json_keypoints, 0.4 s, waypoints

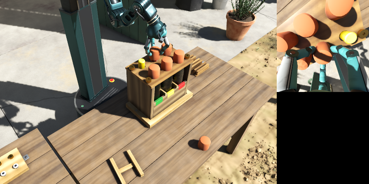R 558 -139 330, 1 0 -100, -96 -28 -1, 49, tips 0 -32 152, 28 16 152, -29 17 152. Base. Camera 1050 -983 1037, -40 57 -72, 82 57 0
{"arm": {"points": [556.9, -139.1, 450.4, 590.7, -129.3, 330.6, 524.5, -148.9, 330.2], "thumb": [0.0, -32.1, 152.1], "index": [28.4, 16.4, 152.3], "middle": [-29.1, 16.8, 152.2]}, "base": [0.0, 0.0, 0.000]}

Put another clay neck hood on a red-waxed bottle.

{"arm": {"points": [556.7, -139.3, 436.7, 583.5, -131.7, 316.9, 531.6, -147.0, 316.5], "thumb": [0.0, -21.9, 148.8], "index": [12.4, 10.4, 147.3], "middle": [-13.1, 10.8, 147.1]}, "base": [-0.1, 0.0, 0.000]}
